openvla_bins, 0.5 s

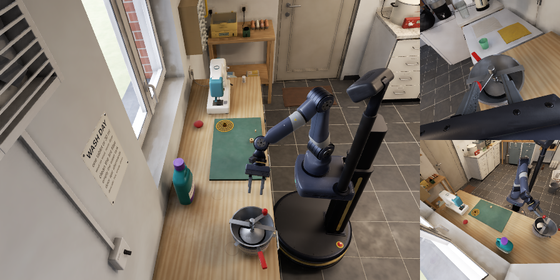R 209 237 1292, -15 98 -15, -96 -10 25, 43. Base. Camera 1371, -10 -71 -70

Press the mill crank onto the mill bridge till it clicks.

130 117 130 128 128 128 99 128 128 128
